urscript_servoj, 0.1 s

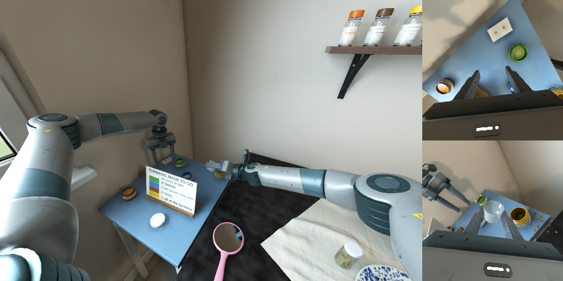R joints 87 -5 -115 70 -2 -2 -35, 684 339 94, 28 87 -42, 56 -50 -66, 50. L joints 101 66 -112 81 96 -78 73, 602 580 81, 0 0 -100, 87 -50 0, 76. Torso joints 616. Base. Camera 135 47 616, 76 41 -51, 48 -88 0
servoj([1.5124, -0.0846, -2.0136, 1.2206, -0.0401, -0.0365, -0.6067]) # right
rq_move(154) # right
servoj([1.7611, 1.1573, -1.9598, 1.4109, 1.6775, -1.3699, 1.2761]) # left
rq_move(104) # left
set_torso([0.616])
set_base([0.000, 0.000, 0.0000])

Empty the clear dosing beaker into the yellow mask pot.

servoj([1.4713, -0.0532, -1.9615, 1.1919, -0.3156, 0.1207, -0.8878]) # right
rq_move(157) # right
